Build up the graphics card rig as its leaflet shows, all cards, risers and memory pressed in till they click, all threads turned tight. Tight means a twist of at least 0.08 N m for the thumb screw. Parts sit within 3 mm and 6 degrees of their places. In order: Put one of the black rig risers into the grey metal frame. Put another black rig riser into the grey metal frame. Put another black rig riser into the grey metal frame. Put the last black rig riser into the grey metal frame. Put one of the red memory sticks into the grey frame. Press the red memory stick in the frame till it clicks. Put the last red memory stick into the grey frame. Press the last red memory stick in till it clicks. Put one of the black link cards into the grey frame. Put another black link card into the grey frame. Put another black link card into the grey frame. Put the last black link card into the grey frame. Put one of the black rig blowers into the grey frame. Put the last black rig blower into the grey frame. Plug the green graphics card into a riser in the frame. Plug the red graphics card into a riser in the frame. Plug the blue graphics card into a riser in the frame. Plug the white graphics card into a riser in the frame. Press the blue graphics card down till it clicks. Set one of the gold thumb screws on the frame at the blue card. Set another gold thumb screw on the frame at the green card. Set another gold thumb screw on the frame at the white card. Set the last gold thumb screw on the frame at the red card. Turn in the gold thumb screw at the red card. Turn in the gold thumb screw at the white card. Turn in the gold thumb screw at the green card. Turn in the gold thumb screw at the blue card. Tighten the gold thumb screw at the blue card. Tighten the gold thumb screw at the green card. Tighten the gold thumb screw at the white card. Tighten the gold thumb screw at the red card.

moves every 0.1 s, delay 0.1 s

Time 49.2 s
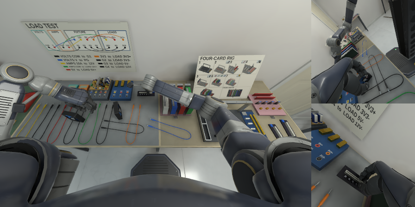C557 R487639365499600501494499600003t515538624i523556625m506555625r491540560l479539554e562598308 L417610313501600500400501500023t515472624i524435625m506434625r490460566l479461560e376584246 E500557

R524465470499491500500e529497494
R530478465500489500500r499501498l500501498e535504485
R535490461500487500500e540510476
R538497460499486499500e542512468
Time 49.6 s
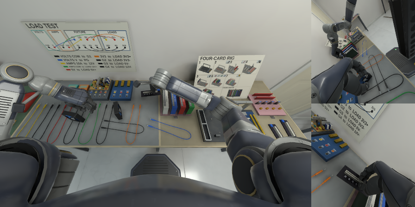C557 R497625353499600501481499598003t515538624i523556625m506555625r490540558l479540552e575597304 L417610313501600500400501500023t515472624i524435625m506434625r490460566l479461560e376584246 E500557

R539499461499485499500t501518494r500502499l500501499e541511462
R539500462499485500500e542509456
R541500463499484500500e541506451
R543500465499484500500e539502445
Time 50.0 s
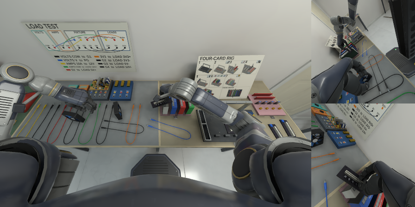C557 R514624336499600500460499592003t515538625i523556625m506555625r490542556l478542551e594603287 L417610313501600500400501500023t515472624i524435625m506434625r490460566l479461560e376584246 E500557

R543500467499483500500e535498440
R544500470499482500500e532492437
R546501472500482500500
R548504476500482500500
